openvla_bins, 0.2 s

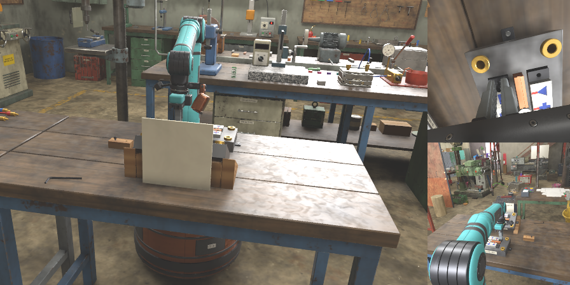R -130 -68 1397, -5 93 37, 15 -35 92, 8. Base. Camera 524, 5 -93 -36

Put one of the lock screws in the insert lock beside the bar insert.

128 133 130 128 128 128 0 128 128 128
